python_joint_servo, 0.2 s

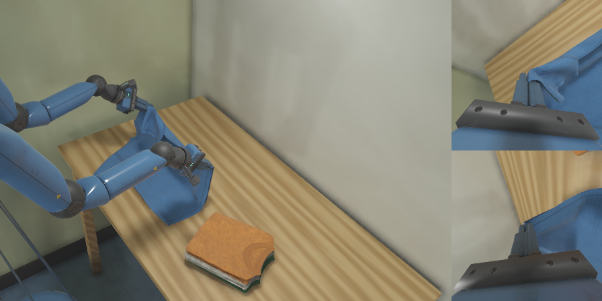R joints -17 19 71 -6 -38 -75, 698 -36 988, 77 18 -62, -63 0 -78, 3. L joints 21 11 81 34 -47 100, 652 343 989, 80 -12 -58, -46 -74 -48, 6. Torso joints 834. Base. Camera 118 -1049 2016, 42 65 -64, 87 -50 6
right.servo_j([-0.304, 0.325, 1.235, -0.098, -0.658, -1.308])
right.gripper.move(0.003)
left.servo_j([0.374, 0.188, 1.408, 0.592, -0.812, 1.749])
left.gripper.move(0.006)
torso.move(0.834)
base.move(0.000, 0.000, 0.000)

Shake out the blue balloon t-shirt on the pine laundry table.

right.servo_j([-0.283, 0.268, 1.316, -0.079, -0.681, -1.332])
left.servo_j([0.349, 0.150, 1.458, 0.576, -0.815, 1.772])
left.gripper.move(0.005)
base.move(0.013, 0.006, 0.011)
